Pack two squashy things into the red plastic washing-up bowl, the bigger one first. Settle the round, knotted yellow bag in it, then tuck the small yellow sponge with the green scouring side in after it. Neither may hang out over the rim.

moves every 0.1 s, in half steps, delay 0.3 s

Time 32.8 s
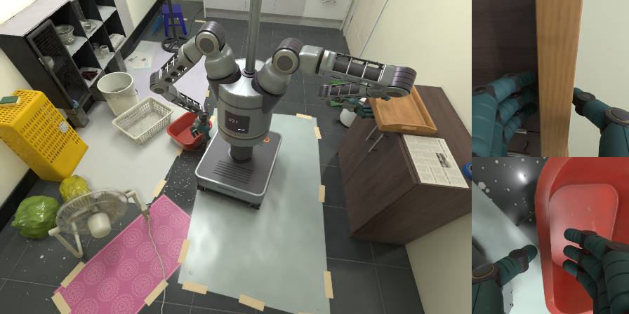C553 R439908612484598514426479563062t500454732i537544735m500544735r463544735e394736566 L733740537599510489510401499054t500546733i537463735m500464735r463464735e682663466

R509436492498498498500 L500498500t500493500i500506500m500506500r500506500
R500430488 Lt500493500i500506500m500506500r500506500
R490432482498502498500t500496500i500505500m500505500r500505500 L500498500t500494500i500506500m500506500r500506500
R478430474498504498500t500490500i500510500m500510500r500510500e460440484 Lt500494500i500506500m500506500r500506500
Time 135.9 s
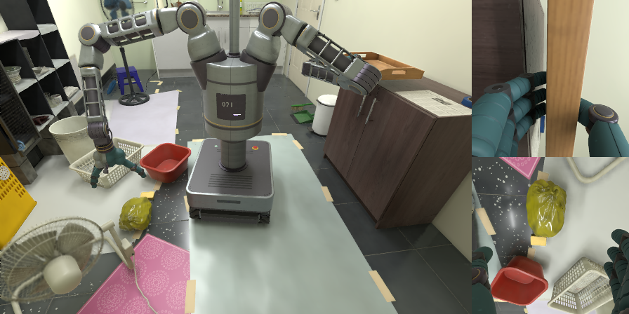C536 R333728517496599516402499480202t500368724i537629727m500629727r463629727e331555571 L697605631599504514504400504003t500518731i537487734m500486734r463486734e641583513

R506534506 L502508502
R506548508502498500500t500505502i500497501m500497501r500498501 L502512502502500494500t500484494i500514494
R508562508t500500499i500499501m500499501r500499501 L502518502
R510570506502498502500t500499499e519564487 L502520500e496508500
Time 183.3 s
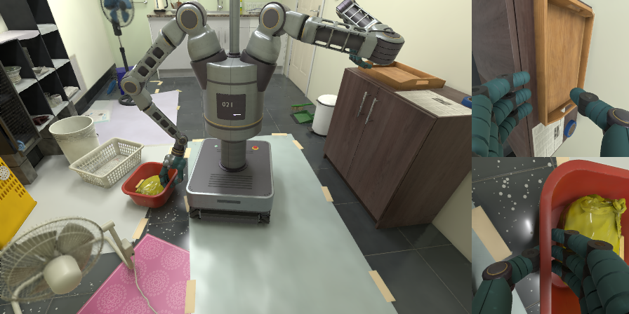C536 R384788566470591472405475519000t500483731i537509735m500508734r463507734e359612577 L707586630570571509570429509079t500555732i537448735m500448734r463448734e653551515

hold
hold
hold
R492498496500496498500
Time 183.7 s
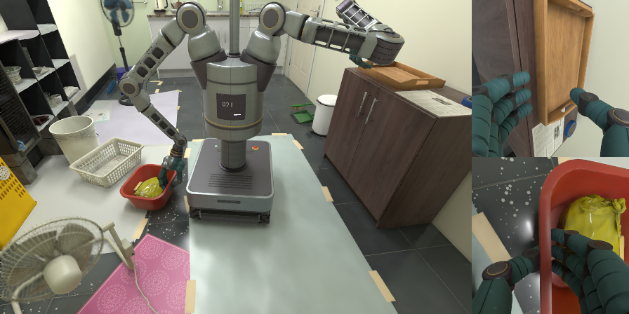C536 R384788565470591472405475518000t500483731i537509735m500508734r463507734e359612576 L707586630570571509570429509079t500555732i537448735m500448734r463448734e653551515

R483498487500494498500
R467496476500492498500
R458496468500490498500
R446496459500488498500
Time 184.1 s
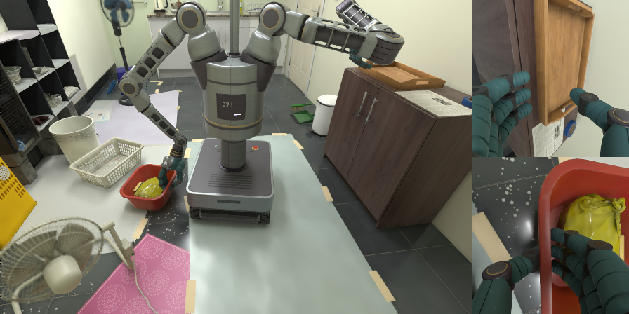C536 R383788564471591471405475517000t500482731i537509735m500508734r463507734e359611575 L707587630570571509570429509079t500555732i537448735m500448734r463448734e653551515

R440496453500484498500e479472473
R434496451500484498500
R434496451500484496500
R434496451500484498500
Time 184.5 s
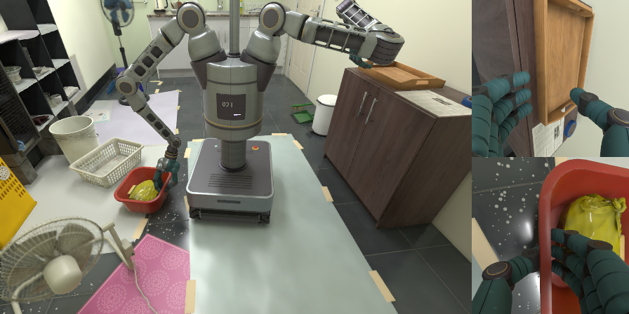C536 R374788557473591469404475511000t500482731i537509735m500508734r463507734e356607569 L707586630570571509570429509079t500555732i537448735m500448734r463448734e653551515

R432496451500484498500e487478479
R436496449498484498500e487480485
R432494451498484498500e489482485
R434496453500484498500e491484488
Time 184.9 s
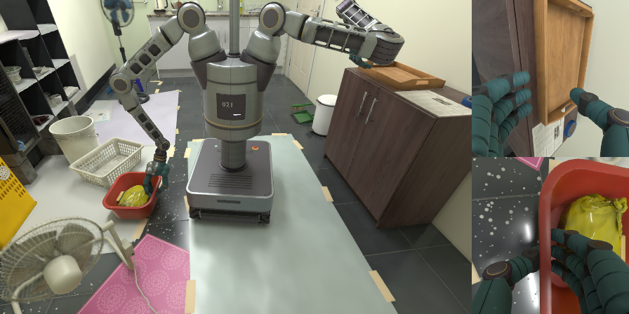C536 R358788545477592467403476499000t500482731i537509735m500508734r463507734e353602563 L707586630570571509570429509079t500555732i537448735m500448734r463448734e653551515

R434496455500486498500e492486494
R436496463500488498500e492488502
R435494473500490500500e494494510
R435494485
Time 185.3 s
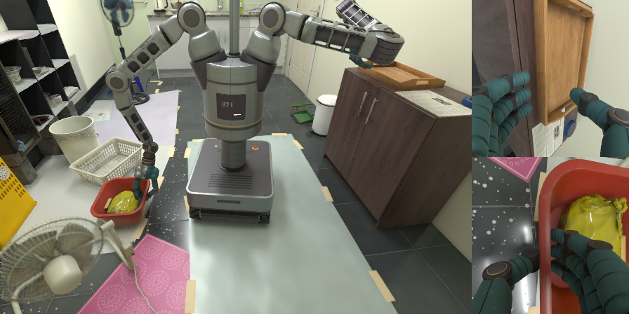C536 R344788534481592464403476490000t500482731i537509735m500508734r463507734e351599560 L707586630570571509570429509079t500555732i537448735m500448734r463448734e653551515

R436496495
R436496499
R438496501
R436496503500502498500e500508534
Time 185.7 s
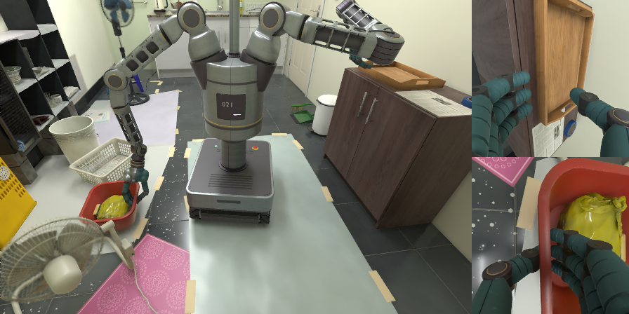C536 R331788530482592464404476485000t500482731i537507734m500508734r463508734e350598562 L707586630570571509570429509079t500555732i537448735m500448734r463448734e653551515

R436496503
R438496505
R444496503498502500500
R452498502
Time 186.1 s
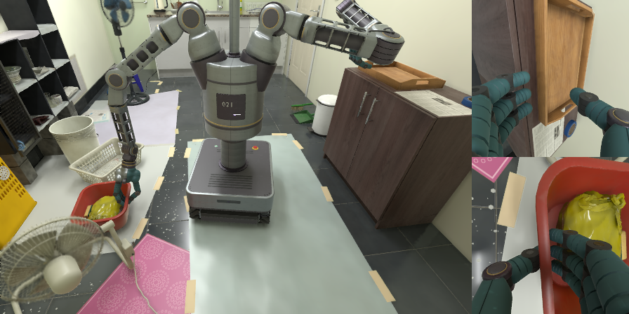C536 R317788531483592464404477486000t500482731i537506734m500508734r463509735e350600568 L707586630570571509570429509079t500555732i537448735m500448734r463448734e653551515

R464498500
R478496499
hold
hold
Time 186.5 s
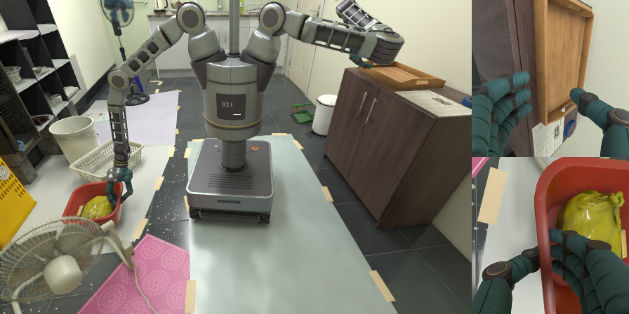C536 R307788531483591463404477486000t500482731i537506734m500508734r463510735e352603568 L707586630570571509570429509079t500555732i537448735m500448734r463448734e653551515

Rt500519492i500489495r500490496
hold
Rt500513495i500492496m500492497r500493497
Rt500504498i500498499m500498499r500498499
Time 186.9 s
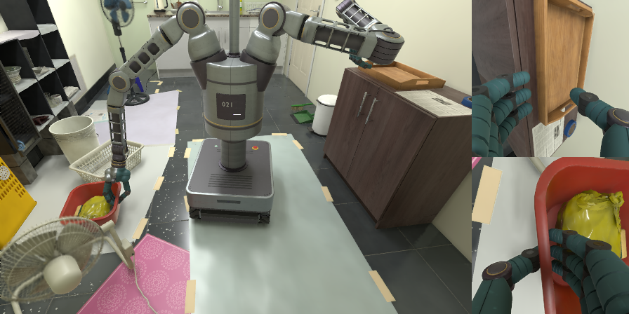C536 R306788531482591463404476486000t500482731i537506734m500508734r463510735e353603568 L707586630570571509570429509079t500555732i537448735m500448734r463448734e653551515

Rt500499500i500501500m500501500r500501500
Rt500499500i500501500m500501500r500501500
Rt500499500i500502500m500502500r500502500
Rt500499500i500503500m500503500r500503500
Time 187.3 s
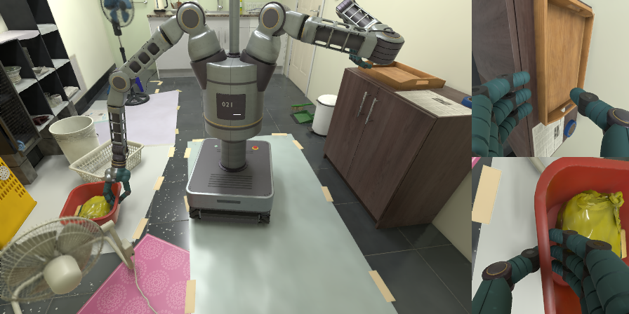C536 R306788531482591463404476486000t500480731i537507734m500509735r463511735e353603568 L707586630570571509570429509079t500555732i537448735m500448734r463448734e653551515

Rt500494500i500509500m500509500r500508500
Rt500487499i500517500m500516500r500514500
Rt500479499i500517500m500518500r500518500
Rt500479500i500519500m500519500r500519500
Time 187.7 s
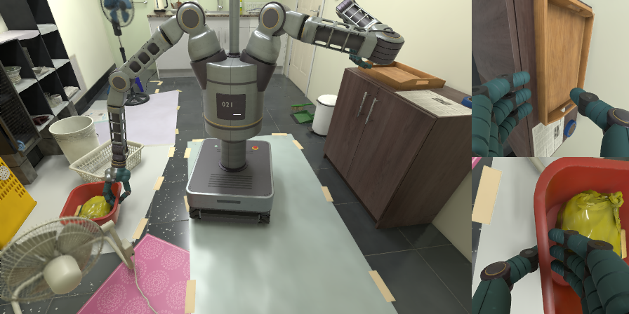C536 R306788531482591463404476487010t500476732i537512734m500514735r463516735e353603568 L707586630570571509570429509079t500555732i537448735m500448734r463448734e653551515

Rt500488501i500515501m500514500
Rt500497501
R500496502t500501500i500507500m500505500r500505500
R502490504t500495500i500510500m500509500r500508500
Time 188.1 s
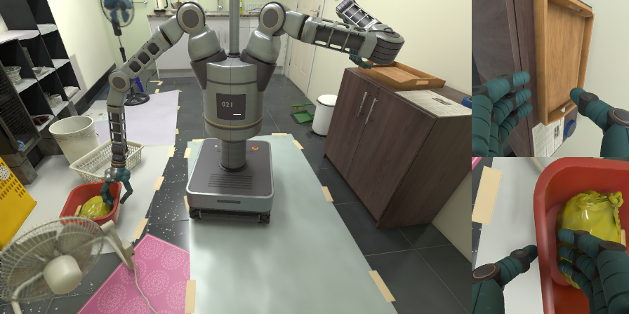C536 R306788531483591463404476487050t500457732i537533735m500535735r463535735e352603568 L707586630570571509570429509079t500555732i537448735m500448734r463448734e653551515

R504480508t500492500i500512500m500511500r500511500
R505466512
R507454516
R509442522
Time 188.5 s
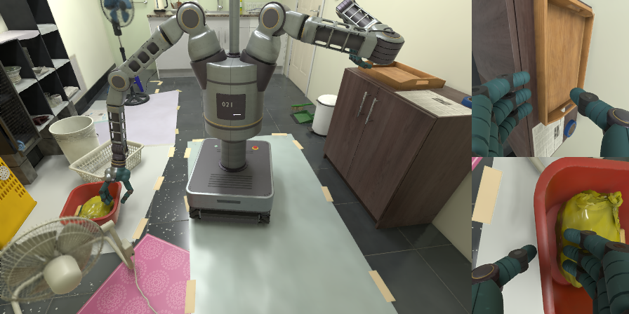C536 R306785532482591464404476487064t500453732i537545735m500545735r463544735e351600569 L707586630570571509570429509079t500555732i537448735m500448734r463448734e653551515

R513432523t500497500i500502500m500502500r500502500
R509424520500500500500t500492500i500507500m500508500r500508500
R505418512500502500500t500487500i500513500m500513500r500513500
R498412500498502500500t500483500i500517500m500517500r500517500
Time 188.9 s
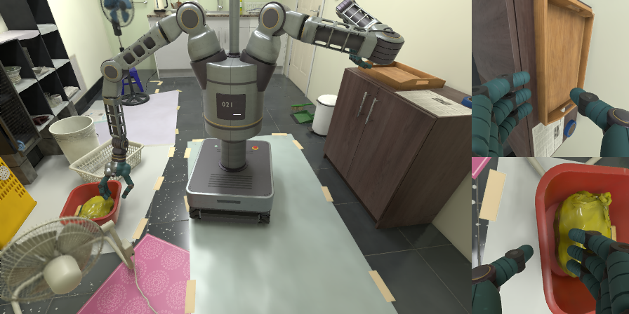C536 R308775536481591464404475487070t500450732i537548735m500548735r463548735e343587573 L707586630570571509570429509079t500555732i537448735m500448734r463448734e653551515

R492404492498502502500t500481500i500519500m500518500r500518500e469408486
R487398485498504502500t500480500i500519500m500519500r500519500e471402481
R483394479498504504500e477400471
R481392477498504504500e481400475
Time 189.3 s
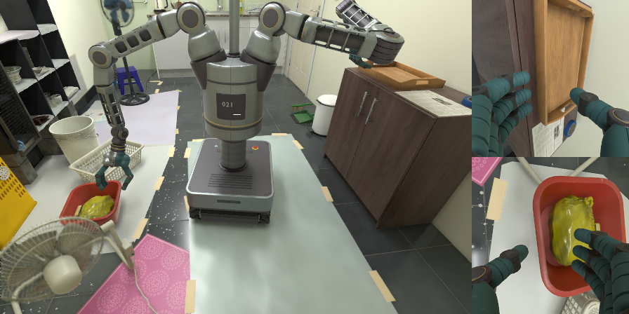C536 R307754538477590464405472490108t500431732i537567735m500567735r463567735e335568569 L707586630570571509570429509079t500555732i537448735m500448734r463448734e653551515

R479392479498506504500e487400475
R479398479498506504500e491406482
R479402479498504504500e497412482
R485418485500504504500e499426486
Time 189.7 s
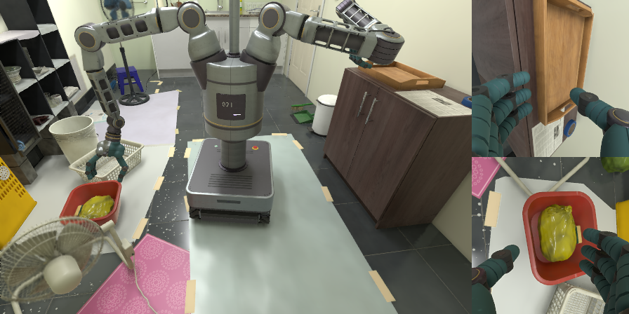C536 R303734534472589464405468495129t500420732i537577735m500577735r463577735e331547562 L707587630570571509570429509079t500555732i537448735m500448734r463448734e653551515

R485432487498502504500e500442490 Le500498500
R496470494e500478500
hold
hold
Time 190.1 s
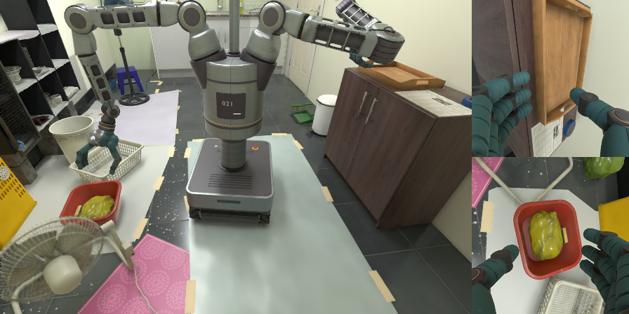C536 R300717531468588465406465498130t500420732i537578735m500578735r463578735e331530558 L707587630570571509570429509079t500555732i537448735m500448734r463448734e653551515

hold
hold
hold
hold
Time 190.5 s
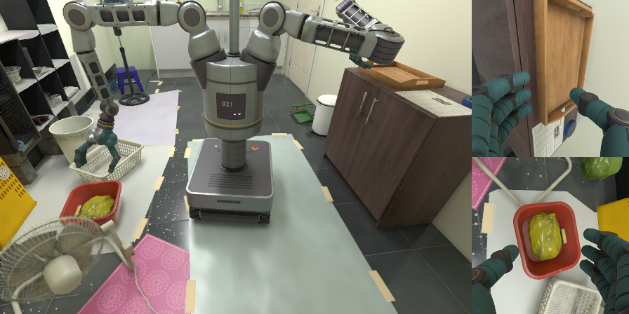C536 R299716530468588464406465498130t500420732i537578735m500578735r463578735e331529559 L707586630570571509570429509079t500555732i537448735m500448734r463448734e653551515

hold
hold
hold
hold
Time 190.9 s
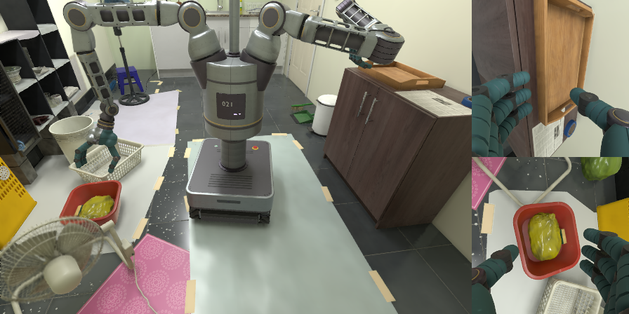C536 R299715530468588464406465498130t500420732i537578735m500578735r463578735e331529559 L707586630570571509570429509079t500555732i537448735m500448734r463448734e653551515

hold
hold
hold
hold
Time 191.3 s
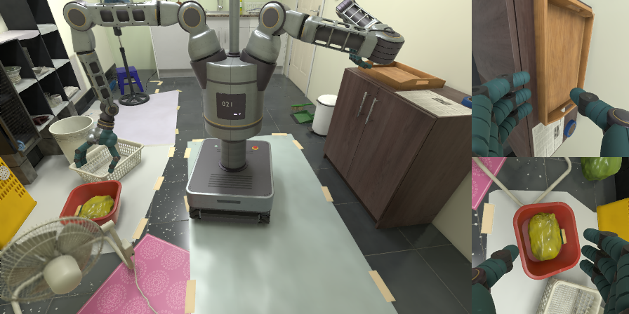C536 R299715530468588464406465498130t500420732i537578735m500578735r463578735e331529559 L707586630570571509570429509079t500555732i537448735m500448734r463448734e653551515

done
